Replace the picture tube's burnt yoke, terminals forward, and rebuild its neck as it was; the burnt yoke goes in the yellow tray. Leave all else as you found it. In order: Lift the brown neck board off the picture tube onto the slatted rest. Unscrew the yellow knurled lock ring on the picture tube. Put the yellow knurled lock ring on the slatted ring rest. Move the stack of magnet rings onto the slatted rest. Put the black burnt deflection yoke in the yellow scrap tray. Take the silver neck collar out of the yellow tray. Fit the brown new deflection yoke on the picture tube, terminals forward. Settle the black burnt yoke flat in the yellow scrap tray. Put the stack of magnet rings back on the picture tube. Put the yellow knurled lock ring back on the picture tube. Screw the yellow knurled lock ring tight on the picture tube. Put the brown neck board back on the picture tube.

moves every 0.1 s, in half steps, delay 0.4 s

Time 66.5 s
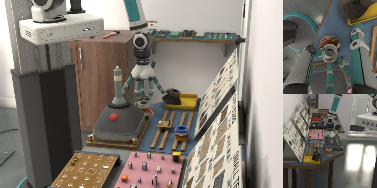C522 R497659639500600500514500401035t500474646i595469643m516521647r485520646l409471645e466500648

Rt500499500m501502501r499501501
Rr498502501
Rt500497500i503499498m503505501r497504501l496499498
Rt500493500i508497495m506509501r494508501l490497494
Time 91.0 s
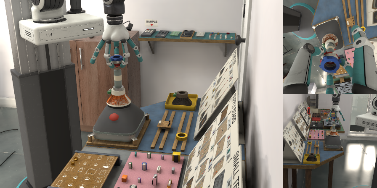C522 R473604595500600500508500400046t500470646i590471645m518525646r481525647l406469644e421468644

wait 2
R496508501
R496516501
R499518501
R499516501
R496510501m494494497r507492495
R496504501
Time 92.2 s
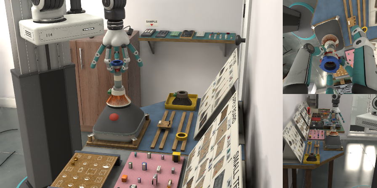C522 R473609595500600500508500400046t500470646i590471645m518525646r482525646l406469644e424470641

R496502501
R497502500
R499502501
R499502501
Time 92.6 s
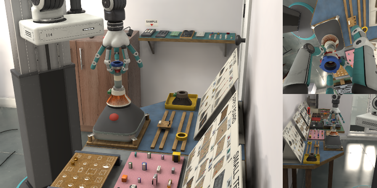C522 R473610595500600500508500400046t500470646i590471645m519525646r482525646l406469644e424470641

hold
hold
hold
R497504500
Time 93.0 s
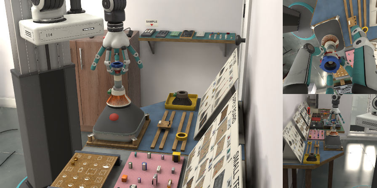C522 R474611595500600500508500400046t500470646i590471645m519525646r482525646l406469644e425471641

R497512500
R497516500
R496516501
R496520501
R497526500
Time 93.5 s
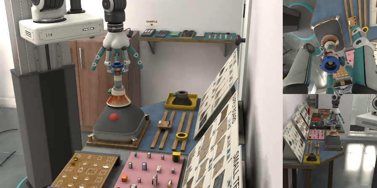C522 R474612595500600500508500400046t500470646i590471645m518525646r482525646l406469644e426472640

R497536500m493494497r506492497
R497544500
R499536501
R497522503t500507498m495495498r505493498
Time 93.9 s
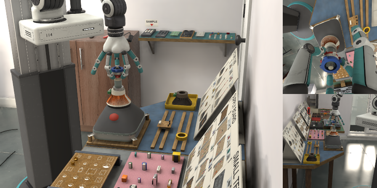C522 R473617595500600500508500400046t500470646i590471645m519525646r482525646l406469644e429474637

R496510501t500502499m499498499r502498499
Rt500499500m501500500r500500499
R497500500
Rt500499500m500501500r500501500
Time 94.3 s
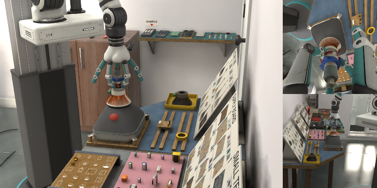C522 R474626595500600500508500400046t500470646i590471645m518526646r481526646l406469644e433478633

Rt500499500m500501500r500501500
Rt500497500m502503500r498503500
Rt500492500i508498496m504506500r496506500l494498496
Rt500490500i513496492m506507500r495508500l489497493
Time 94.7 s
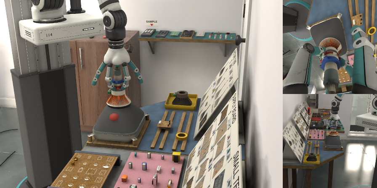C522 R474627595500600500508500400050t500468646i590471645m519527646r480527646l406469644e433478633

Ri513496492r496506500l486496490
Ri513496491m503504500l487496490
Ri511496491l492497493
Ri509497492l493498494
Ri506498495l496499496
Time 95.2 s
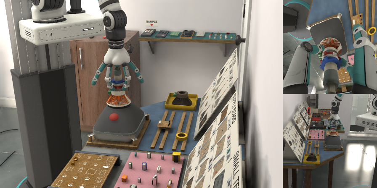C522 R474627595500600500508500400066t500458646i600468639m524533646r476534646l397467638e433478633

Rl496499497
R497496500i502499499
R497486500500498500500
R497470500500494500500
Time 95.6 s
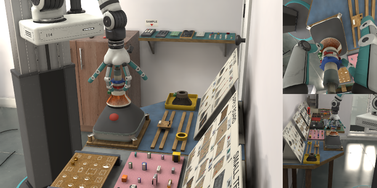C522 R474627595500600500508500400070t500457646i610464631m525535646r475535646l390464632e433478633

R497446503500490500500
R497424503500486500500i501500499
R497410500500482500500
R499406499500482500500
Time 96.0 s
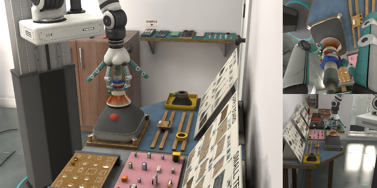C522 R473625595500600500509500400070t500457646i612463630m525535646r475535646l388464630e432476634

R513424493500484500500i502499498
R532450487501484501500t500501500i502499498m499499500r500499500
R557482477501482501500t500504500m497496500r502497500
R578508469500480500500
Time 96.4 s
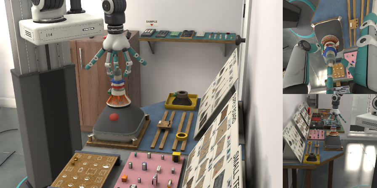C522 R474605595500600500523499403070t500457646i611464631m525535646r475535646l388464630e422469644

R580538469500480500500t500504500m497496500r502497500
R575558472500480500500t500504500m497496500r502497500
R570568476500480497500t500504500r502497500
R567570478500480497500r502497500
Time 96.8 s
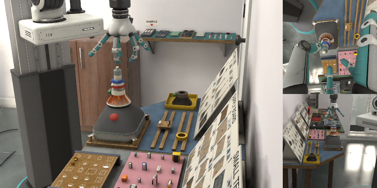C522 R483599592500600500534500406066t500459646i613463629m524533646r476533646l388464630e427471641

R567570478499480499500t500502500i499500501m499498500l499500499
R569570477499480499500t500500501i499500500m500499500r500500501l499499499
R569572477500480497500t500501500m499499500r500500501
R569572477500480497500t500500501i501500499m500501500r501499500l498499498
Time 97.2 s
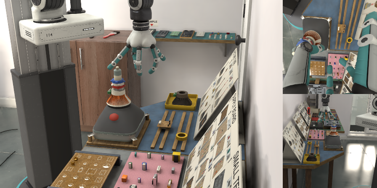C522 R501612585499600501548501412056t500464646i613463629m521529646r478530646l388464630e442484631

R567572478497480497500t500501500i504499496r501499500l499500499
R563574480497482497500t500499500i504499496
R554582482499484499500t500500499
R543588485499488499500i503499497
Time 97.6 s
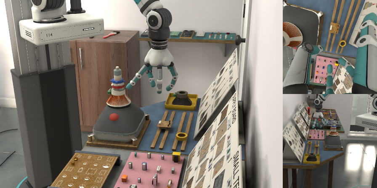C522 R517629580499600501561501421054t500465647i610464632m520528646r479529647l388463630e456502624

R527588491500492497500i502499498
R514580495500496497500
R503558497i503499497
R497534500t500500501
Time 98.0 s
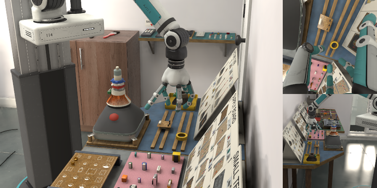C522 R530646576499600500571501430054t500465646i610464632m520529646r479529647l387464629e465523621

R497514500
R497502500499500499500
hold
hold
